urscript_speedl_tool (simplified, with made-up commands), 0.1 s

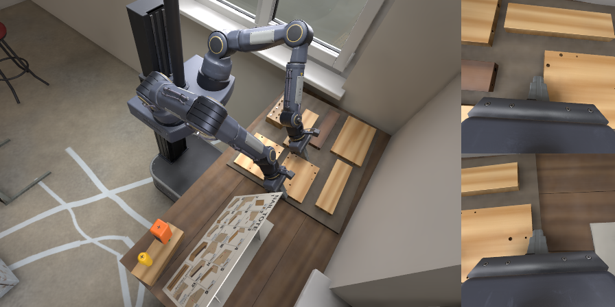R 307 940 406, 52 79 -34, -55 0 -83, 0. L 430 940 591, 51 79 -34, -55 0 -83, 0. Base. Camera 970, 8 84 53, 100 -9 0

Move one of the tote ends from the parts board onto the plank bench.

right: speedl(in_tool([-0.003, -0.031, -0.005, 0.00, 0.00, 0.00]), a=5)
right: rq_move(255)
left: speedl(in_tool([-0.004, 0.031, -0.003, 0.00, 0.00, 0.00]), a=5)
left: rq_move(255)
set_base([0.000, 0.000, 0.00])
